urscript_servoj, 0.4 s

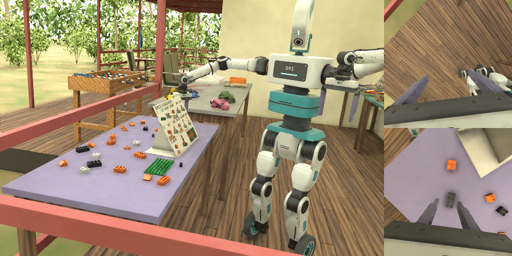R joints 103 91 -129 67 -82 66 -102, 298 -697 93, -1 -3 -100, 97 -23 -1, 58. L joints -3 113 12 124 114 -84 36, 328 362 325, 0 0 -100, 0 -100 0, 128. Torso joints 397. Base. Camera 1816 932 618, -68 -68 -26, -72 69 7
servoj([1.7905, 1.5894, -2.2515, 1.1769, -1.4248, 1.1436, -1.7739]) # right
rq_move(139) # right
servoj([-0.0484, 1.9772, 0.2097, 2.1711, 1.9925, -1.4649, 0.6312]) # left
rq_move(0) # left
set_torso([0.397])
set_base([0.000, 0.000, 0.0000])

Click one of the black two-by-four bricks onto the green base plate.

servoj([1.4188, 1.4278, -2.1277, 0.8884, -1.0970, 1.0286, -1.9594]) # right
servoj([-0.0471, 1.9784, 0.2070, 2.1714, 1.9927, -1.4639, 0.6303]) # left
